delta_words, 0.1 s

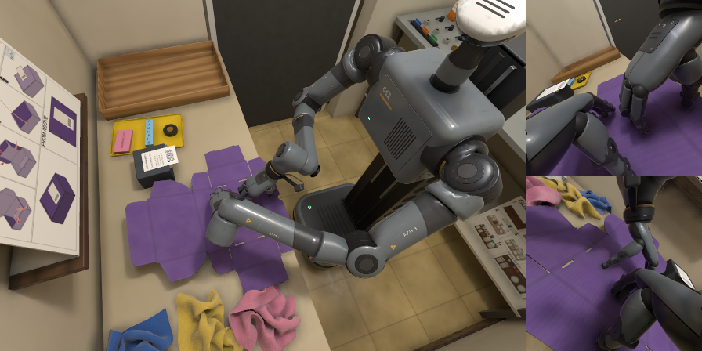R 15 836 376, 3 100 2, -94 4 -34, 67, tips 17 4 123, 27 88 125, 6 89 124, -16 89 121. L -74 839 343, 19 97 17, 44 7 -90, 96, tips 17 13 122, 29 -106 123, 6 -107 125, -18 -108 121. Base. Camera 857, 3 87 49, 100 -4 0

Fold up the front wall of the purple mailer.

R left 1 down 5 away 1 tipaway 0 close 4t500504500i500499500m500498500r500499500 L right 1 down 10 near 1 tipright 1 close 8t498491502m500501500r501509503
